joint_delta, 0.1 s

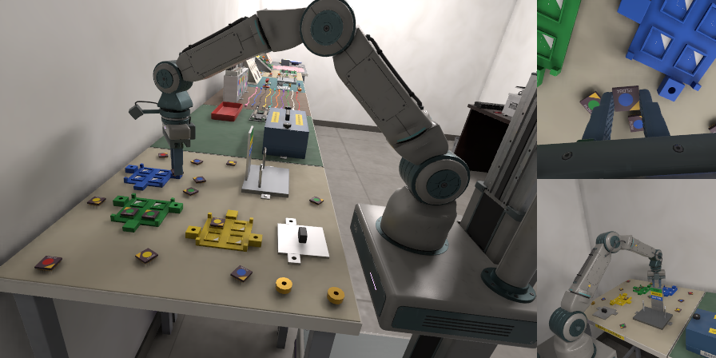R joints 1 40 -10 79 8 62 -42, 655 -73 55, 0 0 -100, 49 -87 0, 27. Torso joints 457. Camera 402 645 393, 2 -90 -43, -99 -7 10

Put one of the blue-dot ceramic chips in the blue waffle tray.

R541538562429455528279495
